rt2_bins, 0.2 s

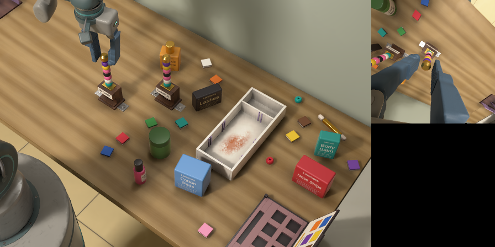R 448 130 169, 1 0 -100, -36 93 0, 30. Base. Camera -119 -652 1176, 44 39 -81, 66 -75 0

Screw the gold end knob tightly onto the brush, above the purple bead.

0 125 125 128 128 128 213 169 128 128 128
